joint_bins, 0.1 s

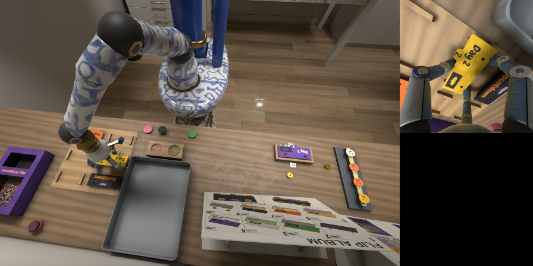R joints 10 45 -29 101 30 43 -56, 464 -252 22, 0 0 -100, 100 1 0, 79, tips 0 -33 147, 46 29 147, -46 29 147. Torso joints 513. Base. Camera 682 168 746, -47 -8 -88, -12 99 -2

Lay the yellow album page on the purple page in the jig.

128 128 128 128 128 128 128 114 128 126 129 128 128 128 128 128 128 128 128 128 128
